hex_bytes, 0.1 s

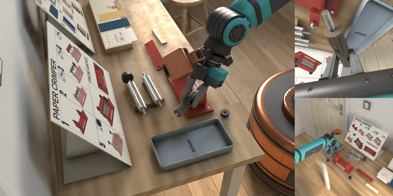R 74 646 605, -43 84 -33, 74 13 -66, 25. Camera 765, -5 72 69, 100 7 0

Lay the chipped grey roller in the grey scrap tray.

7D48978A787781093EDF0
